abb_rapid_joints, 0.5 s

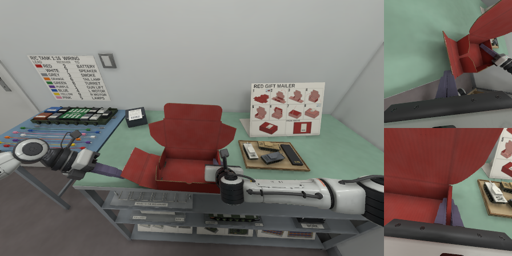R joints 64 31 -99 108 5 -76 98, 560 -93 26, 81 1 -58, -1 -100 -3, 9. L joints 24 74 -34 103 108 -59 10, 451 283 66, 24 -62 -75, -8 -78 62, 0. Torso joints 350. Base. Head 2 38. Camera 155 4 532, 79 3 -61, 4 -100 0
T_ROB_R: MoveAbsJ [64.0,30.6,-98.6,108.5,5.2,-76.5,97.8], vmax, fine, tool0;
T_ROB_R: g_MoveTo 9.0;
T_ROB_L: MoveAbsJ [24.3,73.6,-34.1,102.8,108.2,-58.8,10.4], vmax, fine, tool0;
T_ROB_L: g_MoveTo 0.0;
Set_torso [350.2];
Set_base [0.0,0.0,0.0];
Set_head [2.4,37.8];

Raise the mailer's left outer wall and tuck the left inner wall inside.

T_ROB_R: MoveAbsJ [64.5,29.2,-100.6,106.4,2.8,-76.4,99.2], vmax, fine, tool0;
T_ROB_R: g_MoveTo 4.3;
T_ROB_L: MoveAbsJ [35.9,64.3,-36.3,97.8,102.6,-67.5,17.4], vmax, fine, tool0;
T_ROB_L: g_MoveTo 40.0;
Set_torso [349.0];
Set_base [0.0,0.1,0.0];
